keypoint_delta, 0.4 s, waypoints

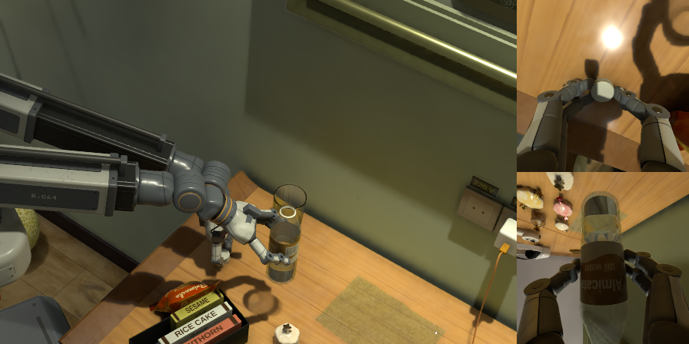R 135 1316 1084, 80 60 -2, 2 1 100, 52, tips 0 -36 145, 12 35 146, -12 33 146. L 10 1520 1218, 10 99 -2, -15 0 -99, 23, tips 0 21 145, 12 -20 146, -12 -18 146. Camera 1537, 4 71 70, 100 -6 0

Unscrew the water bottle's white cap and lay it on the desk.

R500500500500500515500500485t500513497i500489498m500490498 L500502500499500493501501506t500504501i500495500m500496501
